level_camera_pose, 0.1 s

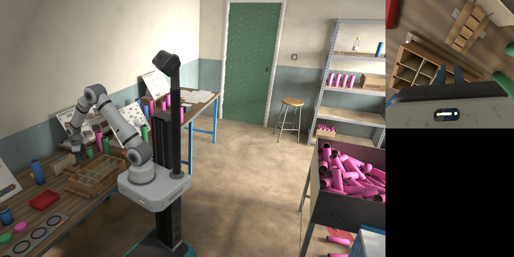R -747 915 1403, 0 100 0, -23 0 97, 18. Base. Camera 1057, 1 43 90, 100 -1 0
R313729601500600500477500597018 B500500500

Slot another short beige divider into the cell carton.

R303728606500600500451500587018
